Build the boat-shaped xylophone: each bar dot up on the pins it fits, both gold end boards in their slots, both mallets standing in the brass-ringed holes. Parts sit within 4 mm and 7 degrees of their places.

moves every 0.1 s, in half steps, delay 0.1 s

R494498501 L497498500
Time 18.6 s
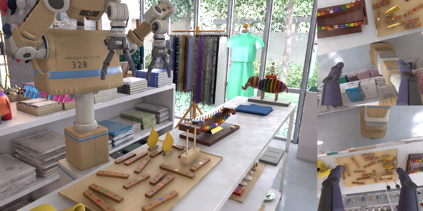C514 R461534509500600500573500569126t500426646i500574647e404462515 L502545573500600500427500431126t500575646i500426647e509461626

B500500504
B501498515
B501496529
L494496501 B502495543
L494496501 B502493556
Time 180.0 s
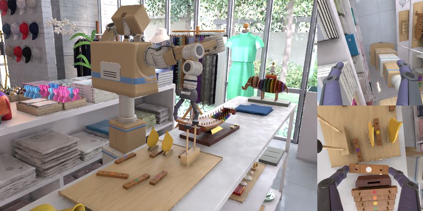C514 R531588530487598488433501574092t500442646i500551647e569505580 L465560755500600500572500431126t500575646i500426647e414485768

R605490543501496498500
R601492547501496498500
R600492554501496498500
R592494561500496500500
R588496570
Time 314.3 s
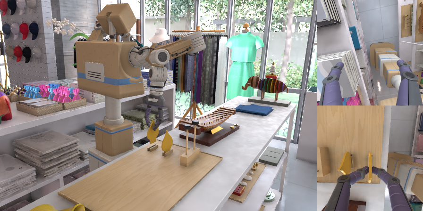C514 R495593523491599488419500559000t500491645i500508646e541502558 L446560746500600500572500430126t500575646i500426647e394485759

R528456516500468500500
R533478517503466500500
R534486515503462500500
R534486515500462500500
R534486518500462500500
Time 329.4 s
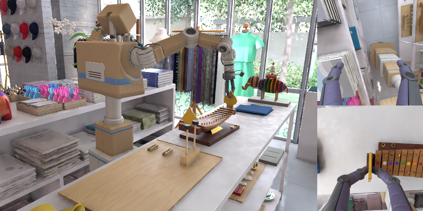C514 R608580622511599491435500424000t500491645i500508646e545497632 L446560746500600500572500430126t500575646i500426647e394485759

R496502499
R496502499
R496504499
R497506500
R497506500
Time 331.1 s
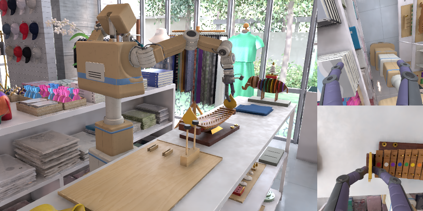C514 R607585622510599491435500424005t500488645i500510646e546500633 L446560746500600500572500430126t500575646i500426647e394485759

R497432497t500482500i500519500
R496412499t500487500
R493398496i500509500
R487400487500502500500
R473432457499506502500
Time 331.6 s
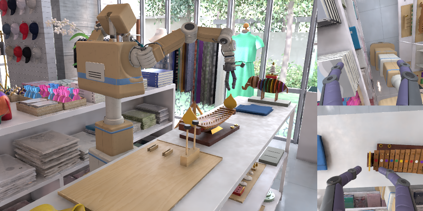C514 R607564622511599491435500424041t500471645i500528646e543490629 L446560746500600500572500430126t500575646i500426647e394485759

R456472427500508503500
R446502411502510501500
R443518406500512500500
R443524406499512502500e498502506
R444522407499512502500
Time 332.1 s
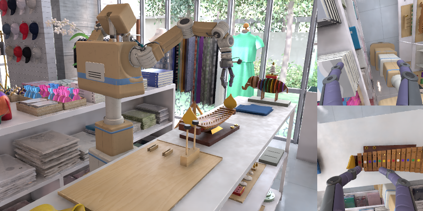C514 R596561601510599491428501430041t500471645i500529646e539484630 L446560746500600500572500430126t500575646i500426647e394485759

R443522406500512503500
R444522407499510502500
R448522413499510502500
R454518423499510502500
R465514442
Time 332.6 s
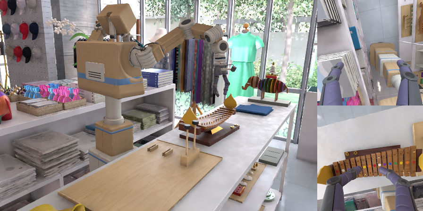C514 R582568578508599490422500438041t500471645i500529646e541486626 L446560746500600500572500430126t500575646i500426647e394485759

R473508460500504500500
R485502480
hold
hold
hold
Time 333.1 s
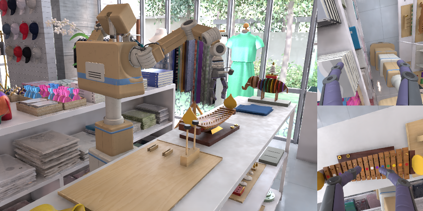C514 R578570570507599490420500440041t500471645i500529646e544487621 L446560746500600500572500430126t500575646i500426647e394485759

hold
B499499500
B495494500
B487485500
B479476500
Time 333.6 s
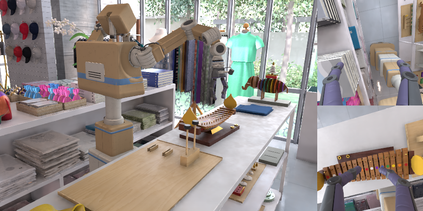C514 R578570569507599490420500440041t500471645i500529646e544487620 L446560745500600500572500430126t500575646i500426647e394485757

B473468500
B471466500
B473468500
B479475500
B488485500
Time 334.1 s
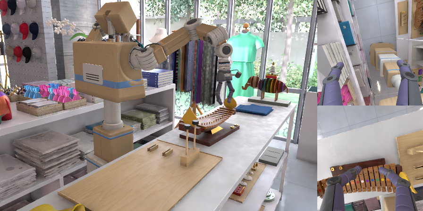C514 R580570548507599491420500440041t500471645i500529646e546487600 L448559724500600500572500430126t500575646i500426647e396485737

hold
hold
hold
hold
hold
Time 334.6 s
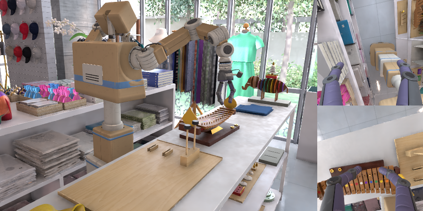C514 R580570545507599490420500440041t500471645i500529646e546487596 L448560721500600500572500430126t500575646i500426647e396485733

L497496495
hold
hold
hold
hold
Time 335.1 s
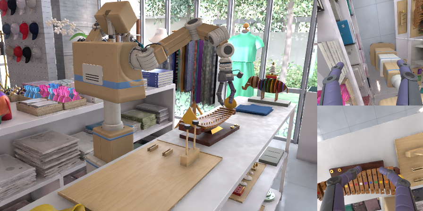C514 R580570545507599490420500440041t500471645i500529646e546487596 L448560720500600500572500430126t500575646i500426647e396485733

R485492487500502500500
R470486473500504500500
R452480455500506500500
R438478441500508500500
R426480429502510501500
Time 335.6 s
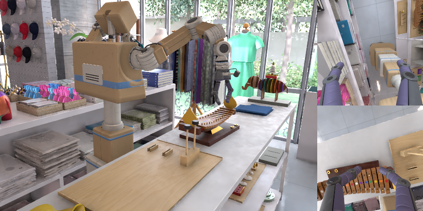C514 R575568540507599490419500442041t500471645i500529646e546485593 L448560720500600500572500430126t500575646i500426647e396485733

R422484422502512501500
R418492420502512501500
R418500420500512500500
R417504421499512502500
R420506424499512502500
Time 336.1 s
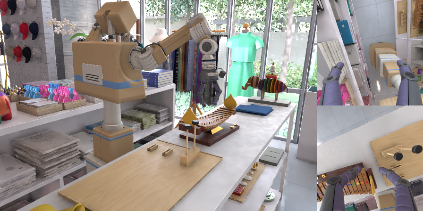C514 R555566520506599491413501450041t500471645i500529646e547482578 L448560720500600500572500430126t500575646i500426647e396485733

R425510428499510502500
R437516438500508500500
R456522459500506500500
R472526477
R488516493499502502500
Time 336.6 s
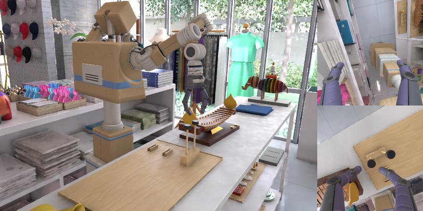C514 R538571503505599491409501458041t500471645i500529646e547484559 L448560720500600500572500430126t500575646i500426647e396485733

R494504498
hold
hold
R500508500e500500500
R504520498e503504497
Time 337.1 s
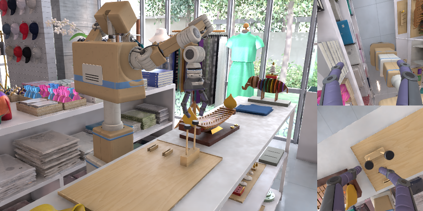C514 R537572502504599490409500458041t500471645i500529646e547486558 L448560720500600500572500430126t500575646i500426647e396485733

R503526500
R498526499
R497522500
R497516500
R497508500
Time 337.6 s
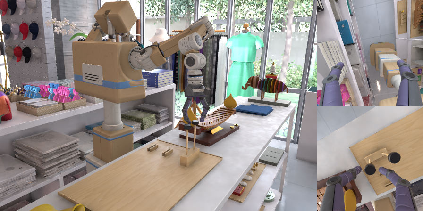C514 R538579502504599491409500458041t500471645i500529646e548488556 L448560720500600500572500430126t500575646i500426647e396485733

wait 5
R497496500
hold
hold
Rt500504500i500495500
hold
hold
Rt500504500i500495500
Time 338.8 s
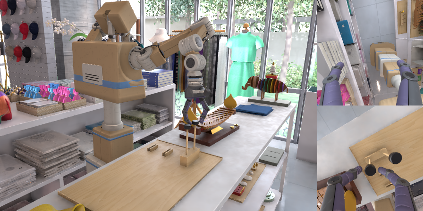C514 R538580502504599490409500458035t500474645i500526646e549489556 L448560720500600500572500430126t500575646i500426647e396485733

Ri500496500
Rt500503500i500496500
Rt500503500i500496500
Rt500503500i500496500
Rt500499501i500499500
Rt500509497i500485494
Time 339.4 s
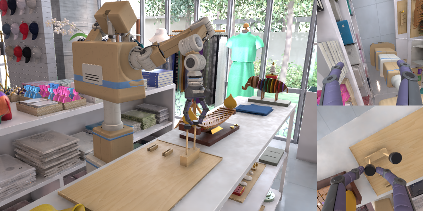C514 R538580502504599490409500458025t500478646i500520647e549489556 L448560720500600500572500430126t500575646i500426647e396485733

Rt500519492i500471486
Rt500526487i500464480
R497494500t500525488i500466481
R497480500t500525488i500465481
R497464500t500519492i500472487
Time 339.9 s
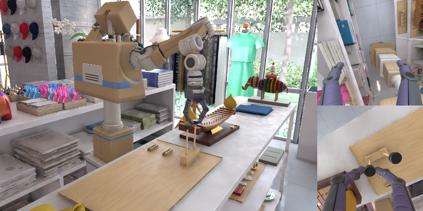C514 R538580502504599490409500458021t500480645i500518645e549488556 L448560720500600500572500430126t500575646i500426647e396485733

R497452500t500513496i500481493
R497444500t500510497i500484495
R499434502
R505428507500498500500t500511496
R530442530500496500500t500513496i500482493
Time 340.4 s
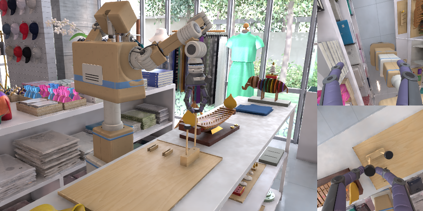C514 R539566502504599490409500458022t500480645i500518646e546483559 L448560720500600500572500430126t500575646i500426647e396485733

R556460554501492498500t500512496i500483494
R575482570500490500500t500511496
R581498578500488500500e493490575
R583508582500488500500e490490569
R579506581501488498500
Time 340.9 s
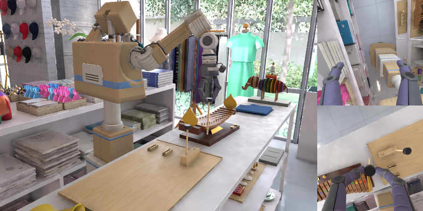C514 R556560518505599490413499451022t500480645i500518646e545479576 L448560720500600500572500430126t500575646i500426647e397485733

R575506582501488498500t500514495i500480492
R575508585501488498500t500517493i500476489
R574508587501488498500t500514495i500480492
R573506591501488498500t500516493i500476489
R567506592501488498500t500519492i500472487
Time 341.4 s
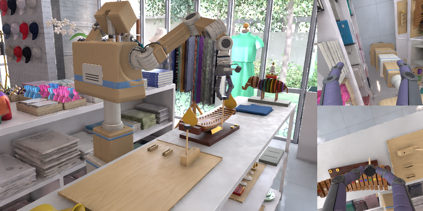C514 R577563540505599491419499442021t500480645i500518646e544481590 L448560720500600500572500430126t500575646i500426647e396485733

R564506592501488498500t500521490i500469484
R563506596501488498500t500524489i500466482
R559506598501488498500t500525488i500464480
R556508598501488498500
R556508601501488498500
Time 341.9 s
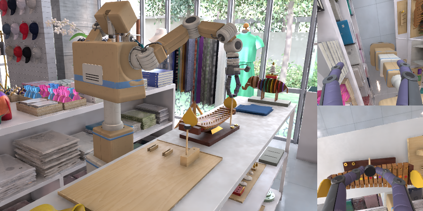C514 R595566566506599491425499433020t500481645i500518646e544484599 L448560720500600500572500430126t500575646i500426647e396485733

R554506601501488498500
R549506600501488498500
R544510594503488497500
R539516582503490497500
R527524556501494498500
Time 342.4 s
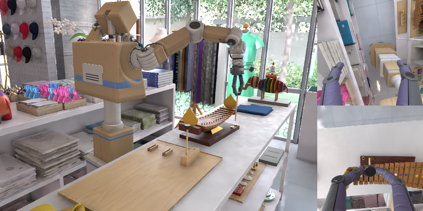C514 R609569592507599492433499426020t500481645i500518646e547490600 L448560720500600500572500430126t500575646i500426647e396485733

R514528530
R504518511
Rt500518492i500471486
Rt500512496i500480492
Rt500510497i500484494
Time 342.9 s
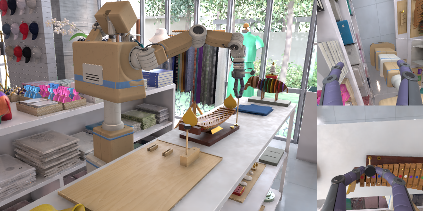C514 R612574598508599493434500425021t500481645i500518646e550495599 L448560720500600500572500430126t500575646i500426647e396485733

hold
hold
hold
R494496498
hold
hold
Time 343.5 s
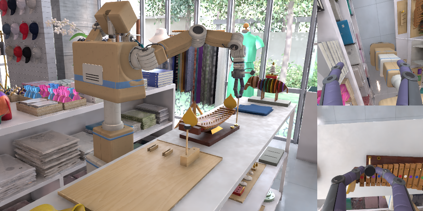C514 R612574598508599493434500425022t500480646i500518646e550495599 L448560720500600500572500430126t500575646i500426647e396485733

hold
R494500501
R494504501
R494506501
R496506499
R496504499
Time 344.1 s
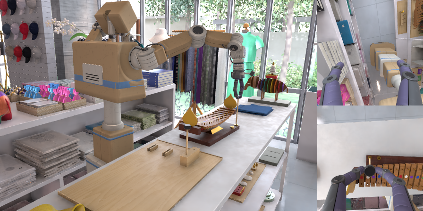C514 R612575598508599493434500425022t500480646i500518646e550496600 L448560720500600500572500430126t500575646i500426647e396485733

R496504499
R496504499
R496504499
R496504499
R496506499
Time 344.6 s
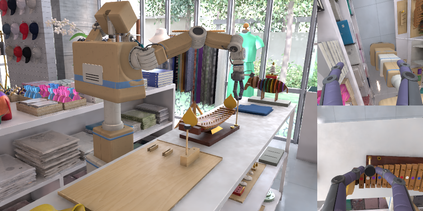C514 R612577598508599493434500425022t500480646i500518646e550497601 L448560720500600500572500430126t500575646i500426647e396485733

R496508499
R496508499
R496508499
R496508499
R496508499
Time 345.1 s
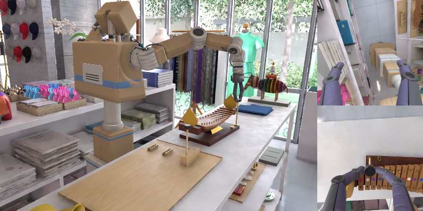C514 R612580598508599493434500425022t500480646i500518646e550498601 L448560720500600500572500430126t500575646i500426647e396485733

R496508499
R496508499
hold
hold
hold
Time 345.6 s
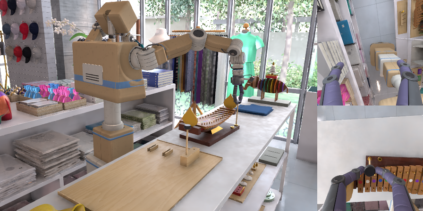C514 R612582598508599493434500425022t500480646i500518646e550500602 L448560720500600500572500430126t500575646i500426647e396485733

R496498499t500507498i500490497
R496500499t500501500i500498500
R496498499t500498500i500502500
Rt500496500i500504500
R496496499t500493500i500508500
R496492499t500493500i500508500
R496478499t500496500
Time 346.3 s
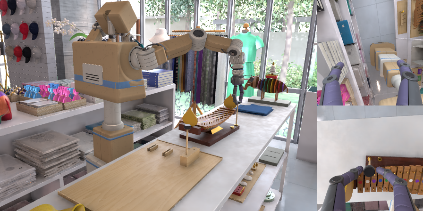C514 R612582598508599493434500425030t500475646i500522646e550500602 L448560720500600500572500430126t500575646i500426647e396485733

R496462499t500499500
R494438495
R488426490500502500500
R473452470500506500500
R460492454500510500500
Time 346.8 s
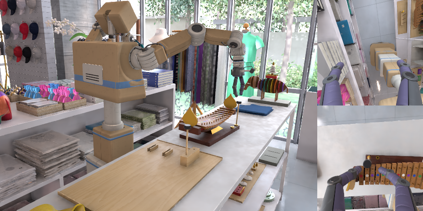C514 R611570596508599493433500425040t500471646i500528646e549493600 L448560720500600500572500430126t500575646i500426647e396485733

R462512455500512500500
R473514467500510500500
R484508482
hold
hold
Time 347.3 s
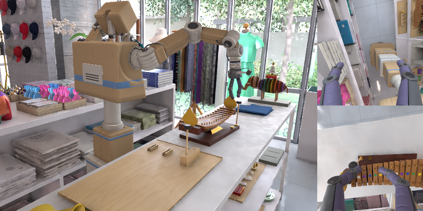C514 R604572588508599493428500430040t500471646i500528646e545491605 L448560720500600500572500430126t500575646i500426647e396485733

hold
hold
R488492483500504500500t500499500i500501500
R479486462500508500500
R466478438500512500500
R457474420500516500500
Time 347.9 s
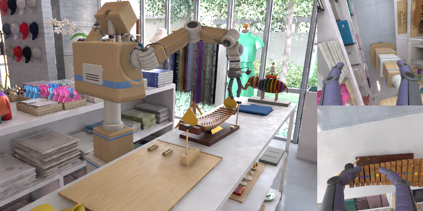C514 R602571583507599493426500433041t500471646i500529646e545490604 L448560720500600500572500430126t500575646i500426647e396485733

R448470405500520500500
R445472400499522502500e495476475
R442476398499524502500e497476469
R441480399499524502500
R438482399499524502500
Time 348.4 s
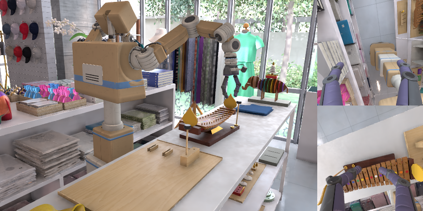C514 R588565558506599492414501448042t500471646i500529646e543483599 L448560720500600500572500430126t500575646i500426647e396485733

R435486402499522502500
R434490404499522502500
R430492403499524502500
R426496405499524502500
R423500408500524500500
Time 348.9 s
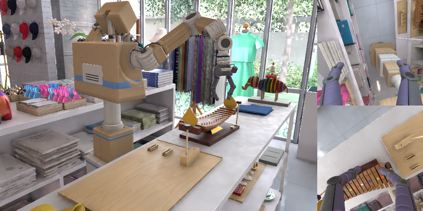C514 R571562532503600491405500468042t500471646i500529646e544480588 L448560720500600500572500430126t500575646i500426647e396485733

R425504412498524499500
R421506414497524500500
R417506416499522502500
R414508416499522502500e494498425
R415508417499522502500
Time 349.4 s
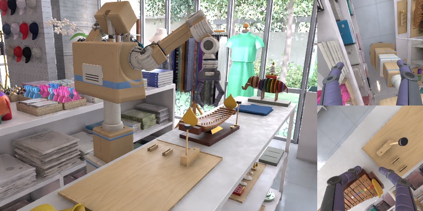C514 R553564511502599490401500486042t500471646i500529646e546480571 L448560720500600500572500430126t500575646i500426647e396485733

R417508421499522502500
R421512427498522499500
R429518436498520499500
R449524455499514502500
R471526476499506502500
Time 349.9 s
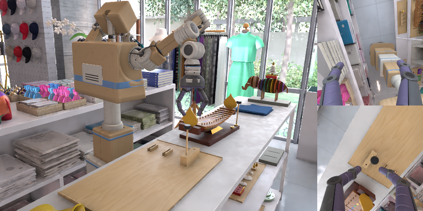C514 R531569490500600490400501507042t500471646i500529646e542482550 L448560720500600500572500430126t500575646i500426647e396485733

R486516491
R494504498
hold
hold
R496508502500502500500
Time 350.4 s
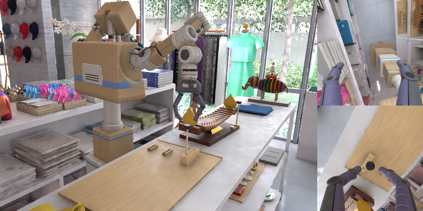C514 R529572488499599490400500509042t500471646i500529646e542484545 L448560720500600500572500430126t500575646i500426647e396485733

R496520502
R497526500
R497526500
R496522499
R497516500
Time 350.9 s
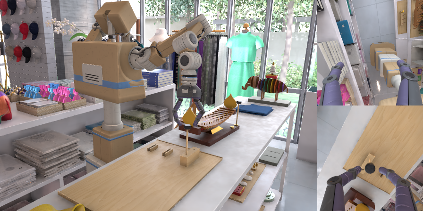C514 R528578489499599490400500510042t500471646i500529646e543487544 L448560720500600500572500430126t500575646i500426647e396485733

R497508500
hold
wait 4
R499496502
hold
hold
